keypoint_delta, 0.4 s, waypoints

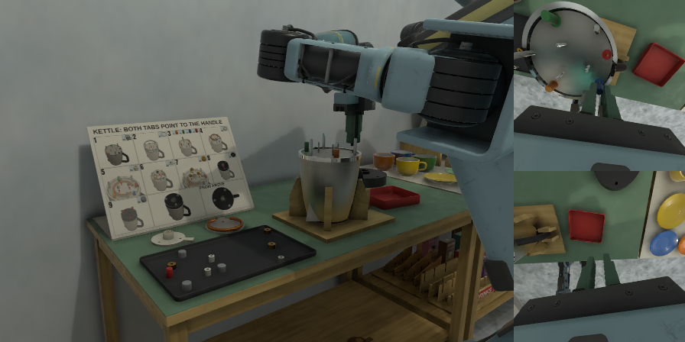R 468 98 1238, 1 100 -1, 71 0 71, 16. L 255 167 1060, 1 100 -1, 81 0 59, 12. Base. Camera 395, 0 23 97, 100 0 0

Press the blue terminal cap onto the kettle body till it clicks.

R500500500 L500506499496501497503501503
